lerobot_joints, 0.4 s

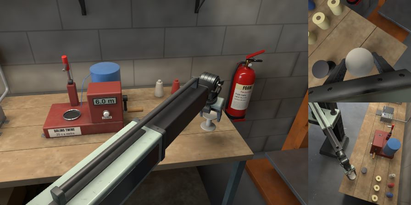R joints -47 255 2 -63 -5, 656 652 81, 29 35 -89, 78 -63 1, 70. Torso joints 680. Camera 261 -150 707, 14 83 -55, 99 -15 1
{"j1.pos": -46.6, "j2.pos": 254.6, "j3.pos": 1.8, "j4.pos": -63.2, "j5.pos": -5.2, "grip.pos": 64, "t1.pos": 679.7}

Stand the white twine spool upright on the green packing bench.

{"j1.pos": -46.6, "j2.pos": 259.4, "j3.pos": 1.7, "j4.pos": -64.2, "j5.pos": -5.1, "grip.pos": 55, "t1.pos": 632.1}
